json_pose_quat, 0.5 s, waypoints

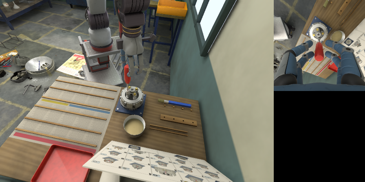R 846 -2 267, 1 1 -100, 100 -3 1, 33, tips 19 -25 147, 18 24 146, -18 24 146, -18 -24 147. Camera 1223 -175 626, -56 31 -77, 43 90 5
{"arm": {"position": [0.846, -0.002, 0.267], "rotation": [0.001, 0.718, 0.696, 0.005], "gripper": 0.033, "thumb": [0.019, -0.025, 0.147], "index": [0.018, 0.024, 0.146], "middle": [-0.018, 0.024, 0.146], "ring": [-0.018, -0.024, 0.147]}}

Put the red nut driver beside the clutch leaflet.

{"arm": {"position": [0.846, 0.000, 0.269], "gripper": 0.021, "thumb": [0.019, -0.018, 0.147], "index": [0.018, 0.018, 0.146], "middle": [-0.018, 0.018, 0.146], "ring": [-0.018, -0.017, 0.147]}}
